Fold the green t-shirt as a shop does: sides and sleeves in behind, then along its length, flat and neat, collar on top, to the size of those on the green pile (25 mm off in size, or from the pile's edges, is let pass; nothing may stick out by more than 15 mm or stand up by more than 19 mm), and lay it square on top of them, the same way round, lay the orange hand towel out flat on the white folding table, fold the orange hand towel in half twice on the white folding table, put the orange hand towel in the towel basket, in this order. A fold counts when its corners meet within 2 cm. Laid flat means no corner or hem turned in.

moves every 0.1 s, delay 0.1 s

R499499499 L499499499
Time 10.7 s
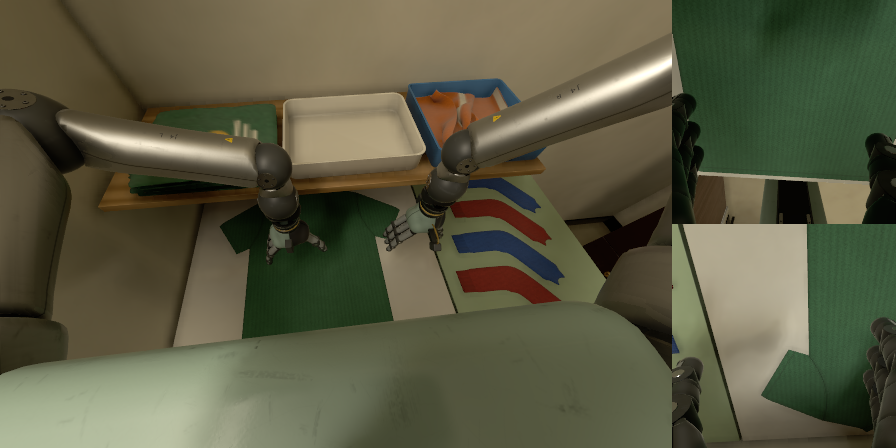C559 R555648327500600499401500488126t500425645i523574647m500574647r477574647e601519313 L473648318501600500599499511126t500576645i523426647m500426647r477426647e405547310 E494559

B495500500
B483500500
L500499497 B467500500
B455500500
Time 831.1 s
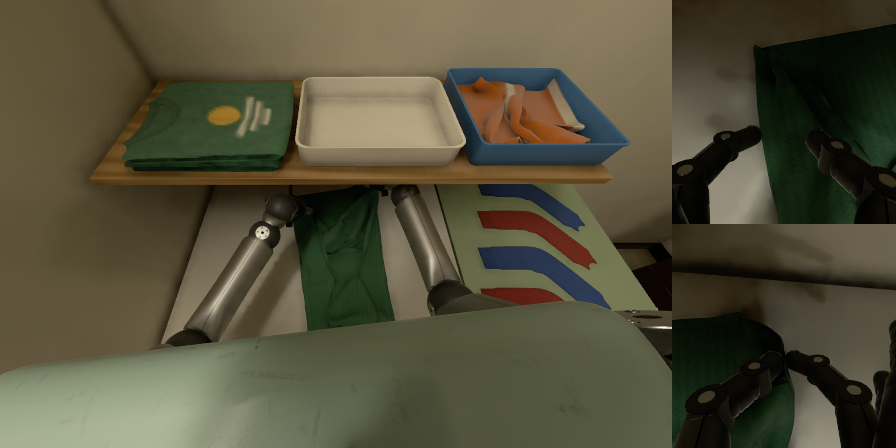C559 R538669395497585553599494516000t500491646i523585642m500508648r477581644e562629277 L465669367500583556600503494034t500527645i523398629m500475646r477398629e426632253 E494559

R514515499498500498500
R512516498499500498500
R508515498499500498500
R504509497
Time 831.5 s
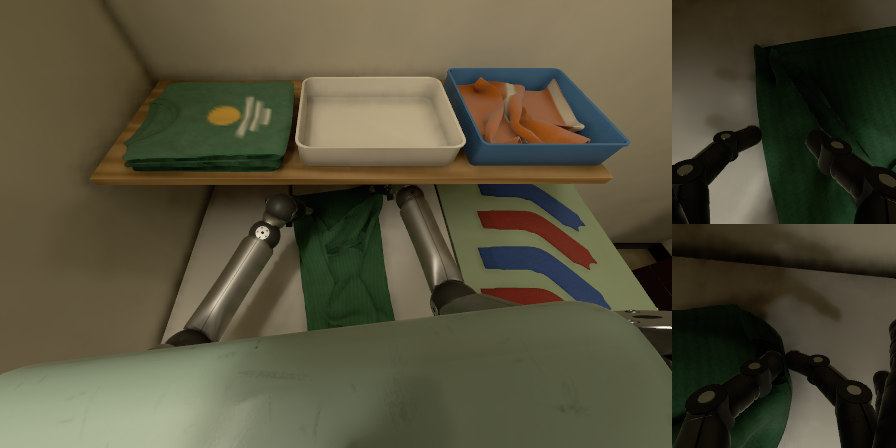C559 R543676395499586551598492516000t500491646i523585642m500508648r477581644e564629277 L465668367500583556600503494034t500527645i523398629m500475646r477398629e426632253 E494559

R501503498
hold
hold
L505501501500500501500
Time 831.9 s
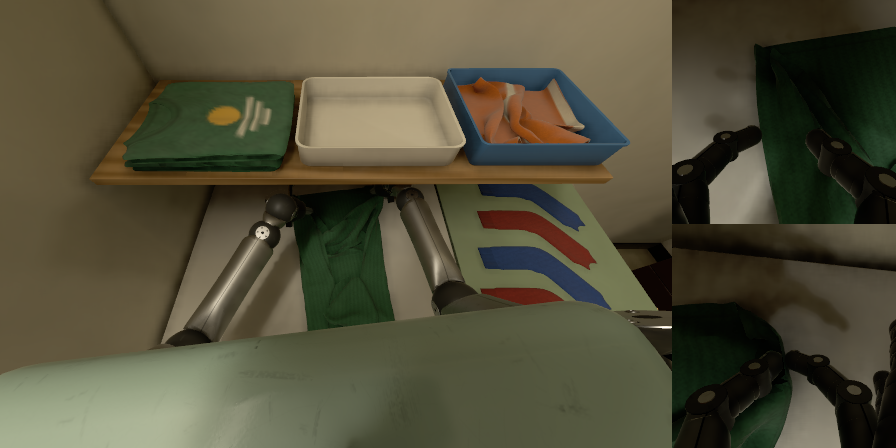C559 R544677394499586551598491516000t500491646i523585642m500508648r477581644e564629277 L465668367500583556600503494034t500527645i523398629m500475646r477398629e426632253 E494559

L510502504499500501500
L514503505498499501500
L516504505497499501500
L517505506497499501500
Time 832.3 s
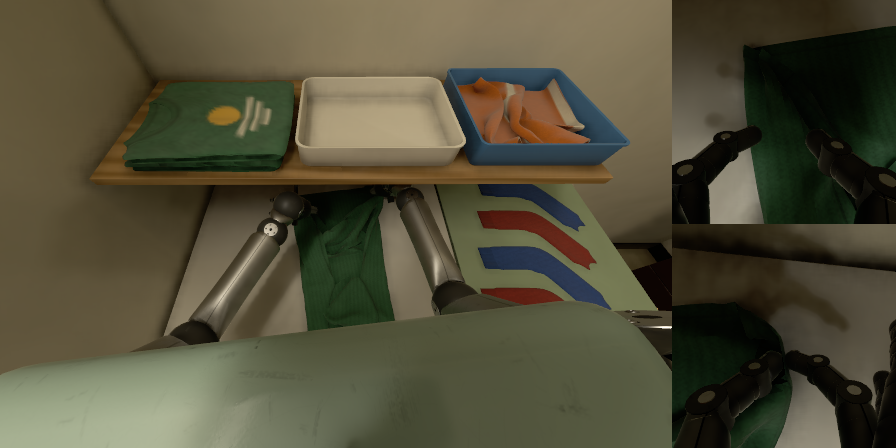C559 R543677394499586551598491516000t500491646i523585642m500508648r477581644e564629277 L470670369499585553600505495034t500527645i523398629m500475646r477398629e429630258 E494559

L517505506497499500500
L516504506497498500500
L516504505497499501500
L515504505498499501500
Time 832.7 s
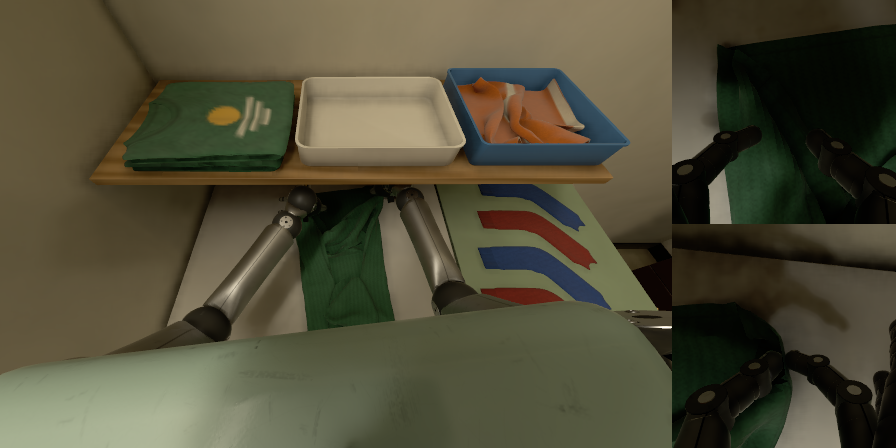C559 R543677394499586551598491516000t500491646i523585642m500508648r477581644e564629277 L477672372497587550600505497034t500527645i523398629m500475646r477398629e433629263 E494559

L512503504498499500500
L507501501
hold
L499499499
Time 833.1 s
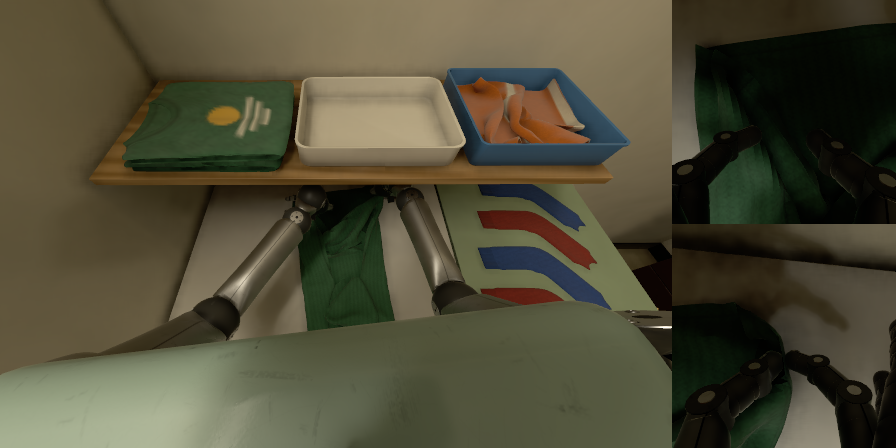C559 R543677394499586551598492516000t500491646i523585642m500508648r477581644e564629276 L481674373496588547600505498034t500527645i523398629m500475646r477398629e437627267 E494559

hold
hold
hold
L500500498500498500500t500496500m500503500
L500501497500495500500t500496499m500505499
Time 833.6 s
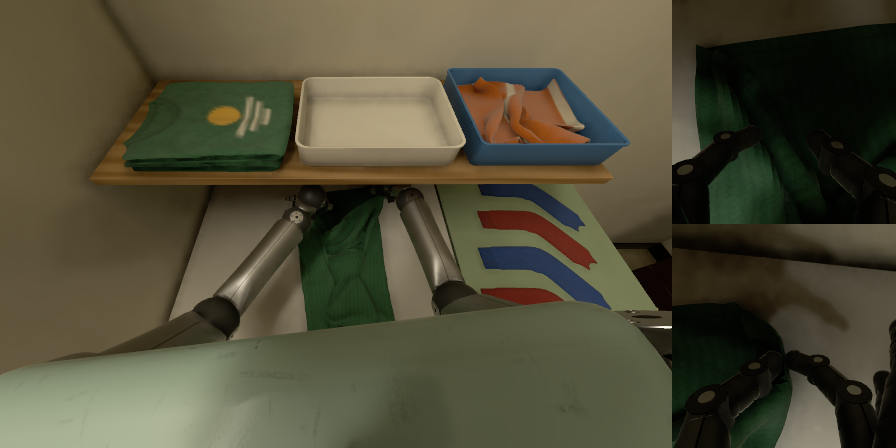C559 R543677394499586551598492516000t500491646i523585642m500508648r477581644e564629276 L481674373496588548600505498034t500527645i523398629m500475646r477398629e437627268 E494559

L500502497500493500500t500487496i500504503m500518494r500504503
L500504497500493499500t500499500i500500499m500501500r500499500
L500506497500493499500t500494499i500501501m500508498r500501501
L500508497500492499500t500504502i500497498m500493503r500498498
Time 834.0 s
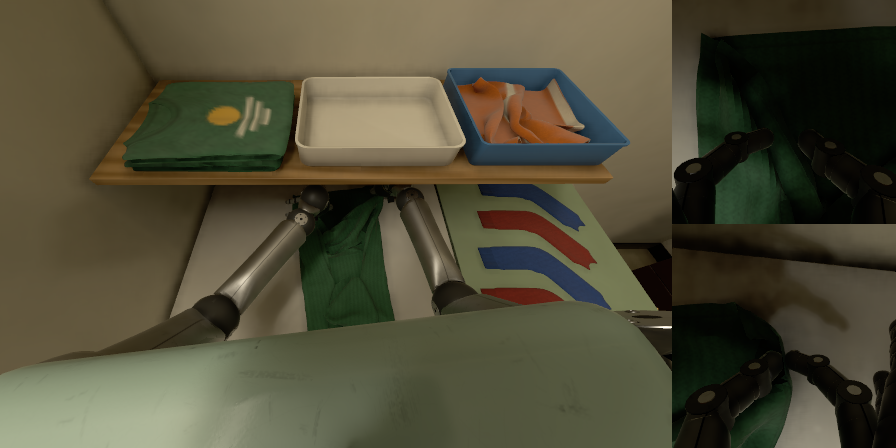C559 R543677394499586551598492516000t500491646i523585642m500508648r477581644e564629276 L481676372492588547600504508018t500520643i523400631m500484644r477399630e437627269 E494559

L500510498500493500500
L500511499500495500500
L500513499500496500500
L500514499
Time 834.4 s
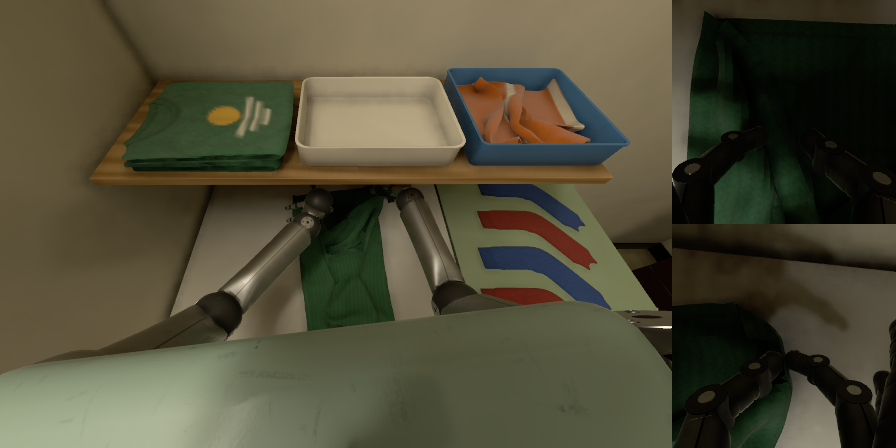C559 R543677394499586551598492516000t500491646i523585642m500508648r477581644e564629276 L481680372489588546599504516024t500522645i523397629m500480646r477398629e438626270 E494559

L500509499500499500500
hold
hold
hold
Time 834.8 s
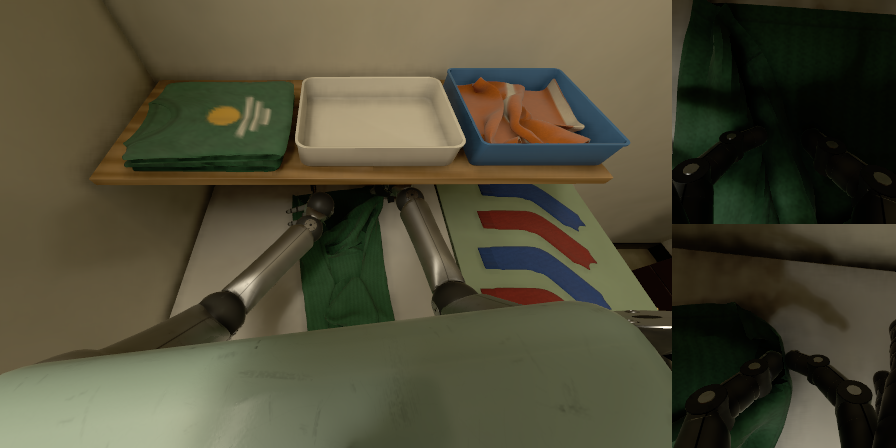C559 R543677394499586551598492516000t500491646i523585642m500508648r477581644e564629276 L481684372488588545598504519026t500523645i523397629m500479646r477398629e440626270 E494559

hold
Lt500498500m500501500
L500499499500500502500t500495500m500504500
hold
L500499499500500502500t500495500m500504500
L500499499500500502500t500495500m500504500
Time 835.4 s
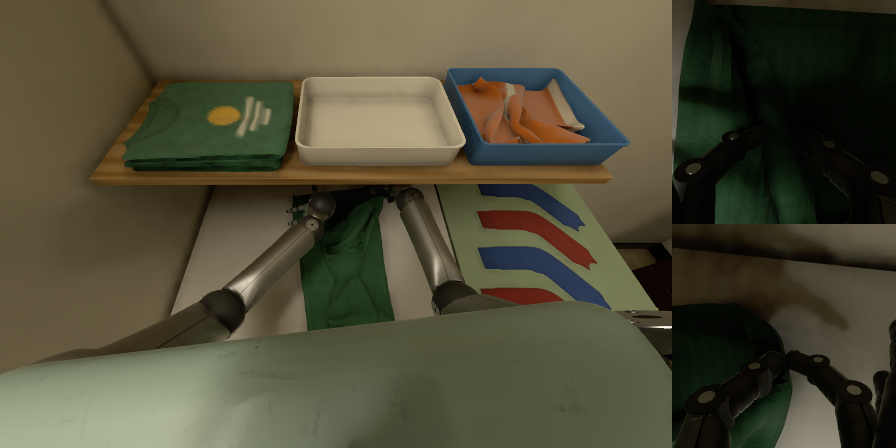C559 R543677394499586551598492516000t500491646i523585642m500508648r477581644e564629276 L481684372486588545598506519020t500520645i523397629m500482646r477398629e440626271 E494559

L500499500500500503500t500495500m500504500
L501499500t500495500m500504500
L501499499499500502500t500495500m500504500
L500499499499500502500t500495500m500504500
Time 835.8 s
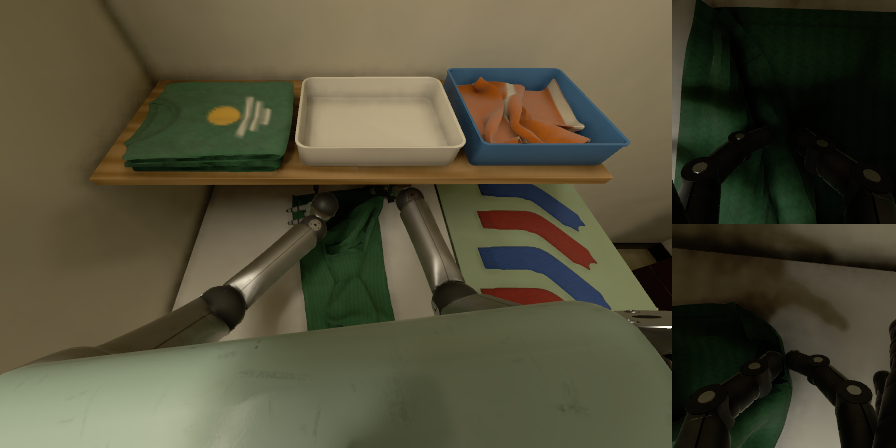C559 R543677394499586551598492516000t500491646i523585642m500508648r477581644e564629276 L482684372483588545598510518010t500514645i523397629m500486646r477398629e440624273 E494559

L500499499500500502500t500495500m500504500
Lt500495500m500505500
Lt500495500m500505500
Lt500495500m500505500
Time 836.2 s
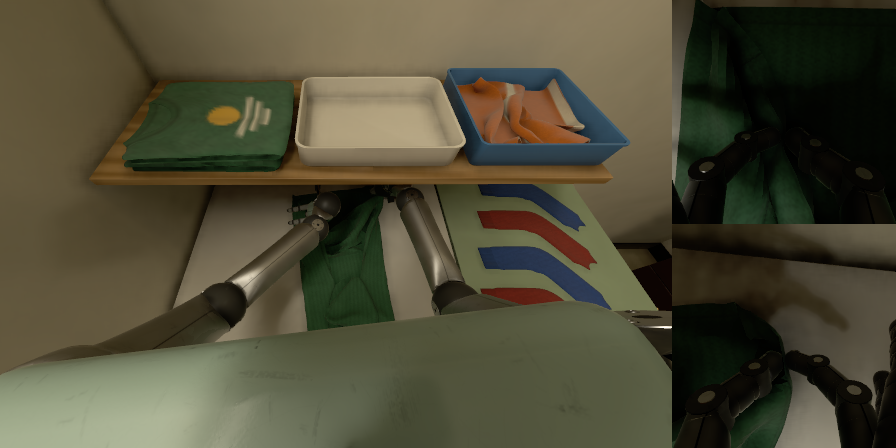C559 R543677394499586551598492516000t500491646i523585642m500508648r477581644e564629276 L482684372481588544598512518001t500509645i523397629m500490647r477398629e440624274 E494559

Lt500494500m500506500
Lt500493499m500507499
Lt500491496m500512495r500500501
Lt500478487i500503503m500532481r500502502
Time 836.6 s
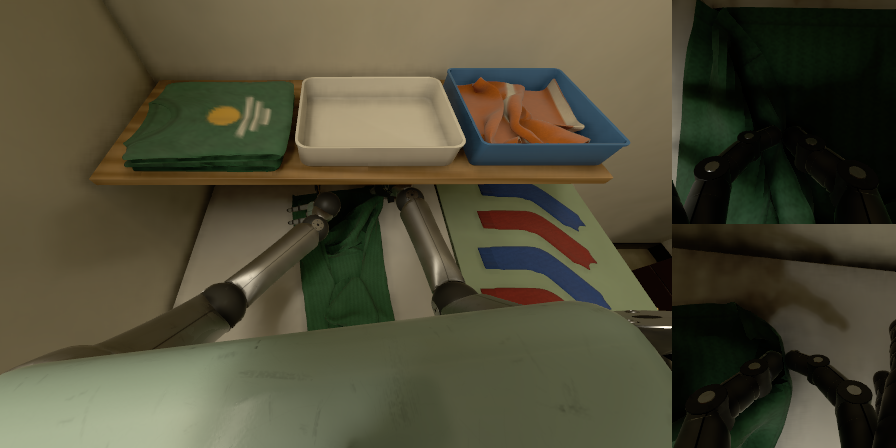C559 R543677394499586551598492516000t500491646i523585642m500508648r477581644e564629276 L482684372481588544598512518000t500508647i523397629m500491649r477398629e440624274 E494559

Lt500467478i500506505m500546465r500505504
Lt500464475i500508506m500549460r500506505
Li500507505r500506505
L500498500i500506505r500506505
